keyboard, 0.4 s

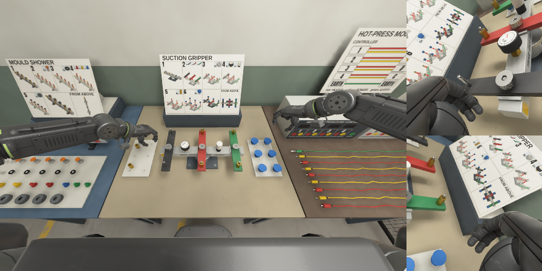R 327 423 380, -1 100 0, -64 0 76, 40, tips 13 13 105, 20 65 105, 5 66 105, -8 33 55, -18 32 50. L -241 507 355, 1 100 1, -71 1 -71, 27, tips 12 -20 104, 20 -59 105, 6 -59 105, -8 -34 55, -18 -33 50. Base. Head 0 52. Camera 647, 0 79 61, 100 0 0

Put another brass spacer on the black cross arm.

L> a78 f29 w33
